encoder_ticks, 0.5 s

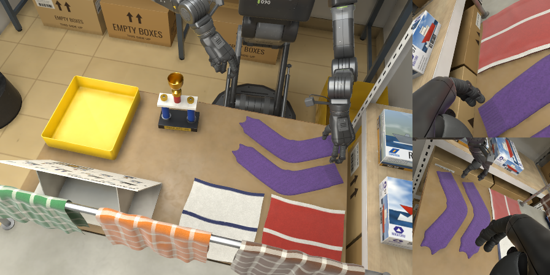R joints 111 57 -93 108 109 -62 -8, 449 -167 276, 0 0 -100, 51 86 0, 58, tips 15 10 125, 24 82 125, 7 82 125, -10 40 66, -21 39 59. L joints 44 13 -17 91 4 -96 31, 593 228 100, 0 0 -100, -95 -32 0, 79, tips 15 -1 124, 24 -93 125, 6 -98 125, -10 -41 66, -22 -39 60. Torso joints 296. Base. Camera 1293 -112 1173, -53 -7 -84, -14 99 1
3317,2691,989,3273,3284,1338,1958,58,15,10,125,24,82,125,7,82,125,-10,40,66,-21,39,59,2549,2199,1854,3079,2092,955,2402,79,15,-1,124,24,-93,125,6,-98,125,-10,-41,66,-22,-39,60,296,0,0,2048

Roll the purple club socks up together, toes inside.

3243,2560,954,3176,3194,1427,2015,44,15,19,124,24,75,125,7,75,125,-10,41,65,-22,39,59,2552,2204,1860,3034,2097,1001,2393,47,15,-16,124,24,-78,125,6,-78,125,-10,-41,65,-21,-39,60,296,0,0,2048
